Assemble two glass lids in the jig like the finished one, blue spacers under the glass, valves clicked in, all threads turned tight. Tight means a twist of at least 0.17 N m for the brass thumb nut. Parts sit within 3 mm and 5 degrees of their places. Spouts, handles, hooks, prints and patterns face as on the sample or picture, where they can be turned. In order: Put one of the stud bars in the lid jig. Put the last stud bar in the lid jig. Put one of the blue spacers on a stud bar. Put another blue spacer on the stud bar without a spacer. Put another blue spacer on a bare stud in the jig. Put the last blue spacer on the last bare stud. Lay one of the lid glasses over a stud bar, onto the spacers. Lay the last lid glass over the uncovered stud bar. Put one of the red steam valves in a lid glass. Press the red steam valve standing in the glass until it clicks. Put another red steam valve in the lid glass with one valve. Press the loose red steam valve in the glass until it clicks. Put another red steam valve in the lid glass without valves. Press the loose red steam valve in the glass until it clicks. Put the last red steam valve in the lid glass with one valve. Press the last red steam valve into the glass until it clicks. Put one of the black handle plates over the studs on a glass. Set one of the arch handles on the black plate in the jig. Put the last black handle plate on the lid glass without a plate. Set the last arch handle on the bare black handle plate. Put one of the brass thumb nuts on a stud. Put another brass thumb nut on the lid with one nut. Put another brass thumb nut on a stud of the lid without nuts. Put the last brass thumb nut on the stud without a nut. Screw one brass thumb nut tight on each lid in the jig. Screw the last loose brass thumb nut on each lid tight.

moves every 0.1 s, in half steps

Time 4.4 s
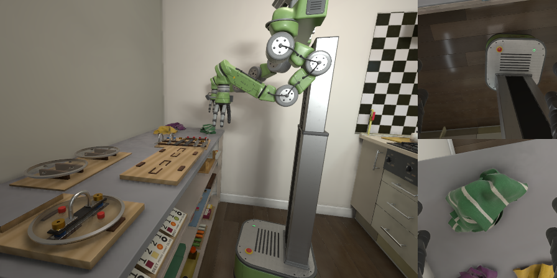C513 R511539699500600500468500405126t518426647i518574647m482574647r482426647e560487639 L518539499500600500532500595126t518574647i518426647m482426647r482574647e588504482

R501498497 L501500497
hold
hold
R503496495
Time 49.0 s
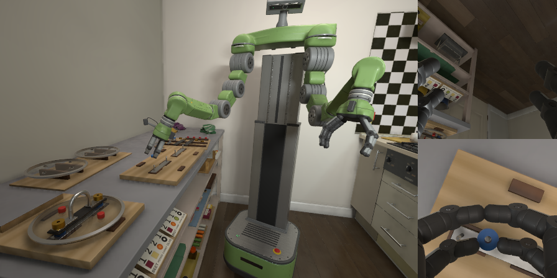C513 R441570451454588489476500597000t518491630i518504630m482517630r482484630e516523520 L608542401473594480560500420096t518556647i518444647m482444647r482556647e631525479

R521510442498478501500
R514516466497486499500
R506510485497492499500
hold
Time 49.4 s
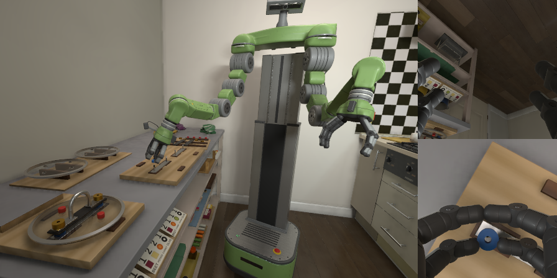C513 R443573443456588484466500594000t518491630i518504630m482517630r482484630e516521517 L608542401473594480560500420096t518556647i518444647m482444647r482556647e631525479

hold
hold
hold
R501500502
R501502502499500503500
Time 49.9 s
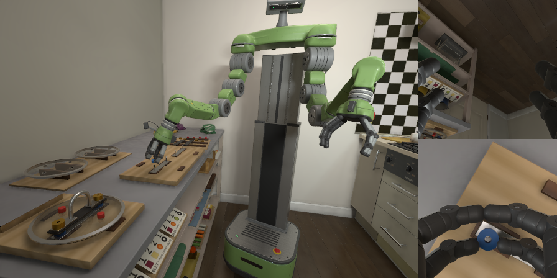C513 R443573444456588484466501594000t518491630i518504630m482517630r482484630e516521517 L608542401473594480560500420096t518556647i518444647m482444647r482556647e631525479

R501508502496500508500
R501514504494500513500
R503516503
R503510501
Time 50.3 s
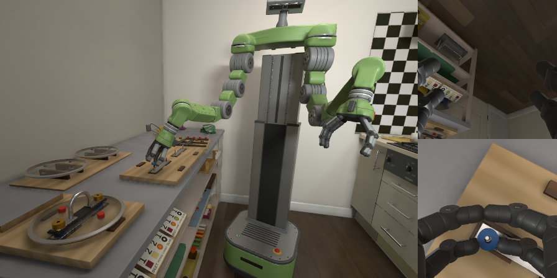C513 R443575444451585481466501594000t518491630i518504630m482517630r482484630e518524519 L608542401473594480560500420096t518556647i518444647m482444647r482556647e631525479

R501508502
R499508503
R499506503
R501502502
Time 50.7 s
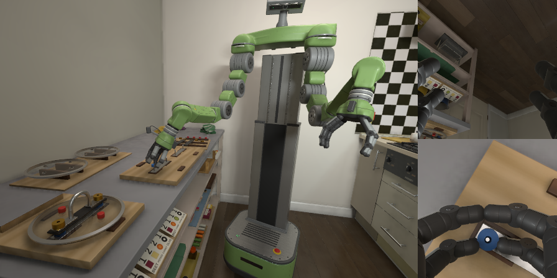C513 R443577443451585481466501594000t518491630i518504630m482517630r482484630e518524519 L608542401473594480560500420096t518556647i518444647m482444647r482556647e631525479

hold
hold
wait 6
R501504502
R501510502
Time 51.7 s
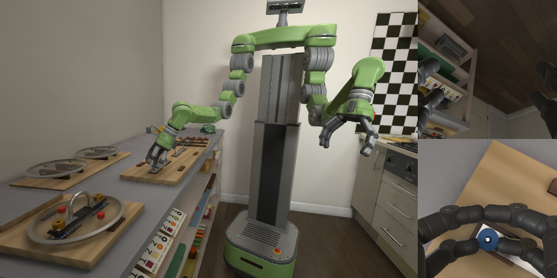C513 R443578443451585481466501594000t518491630i518504630m482517630r482484630e518524519 L608542401473594480560500420096t518556647i518444647m482444647r482556647e631525479

R501514502
R501514502
R501516504
R501514504i500498499
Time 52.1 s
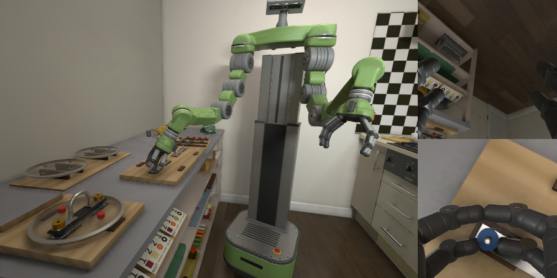C513 R443581443451585481466501594000t518491630i518504630m482517630r482484630e518524519 L608542401473594480560500420096t518556647i518444647m482444647r482556647e631525479

R501508504t500497500i500503500m500499500r500501500
Rt500490501i500513501m500503501r500496501
Rt500486502i500518501m500506501r500494501
Rt500488501i500516501m500506501r500494501
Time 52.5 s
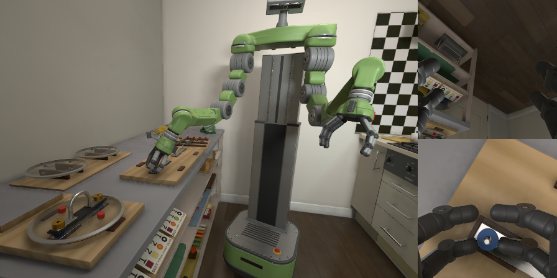C513 R443582444451585481466501594015t518483631i518514631m482518630r482481630e518524519 L608542401473594480560500420096t518556647i518444647m482444647r482556647e631525479

Rt500494500m500506501r500495500
Rm500505501
R501500502t500501500i500501500r500499500
Rt500501500m500504502
hold
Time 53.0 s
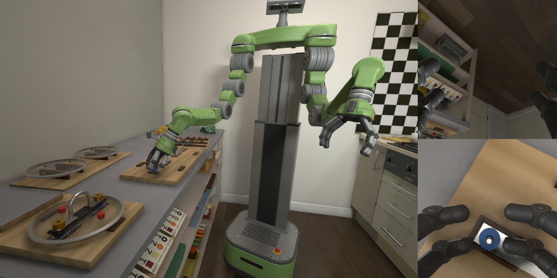C513 R443582443451585481466501594029t518477631i518523631m482523630r482477631e518524519 L608542401473594480560500420096t518556647i518444647m482444647r482556647e631525479

hold
hold
R499484503
R499462504m500503502
R499438517498506501500m500500501
